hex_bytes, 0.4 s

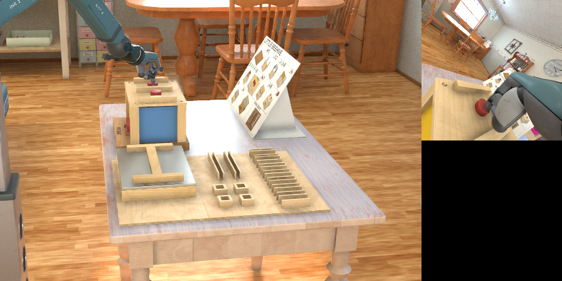R -181 616 2097, 20 94 29, 54 -35 76, 0, tips 21 44 80, 17 47 124, 6 43 74. Base. Camera 804, 1 37 93, 100 -2 0

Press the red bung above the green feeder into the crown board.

7F77EC840800800800FFF800800800800800800800800800800800800
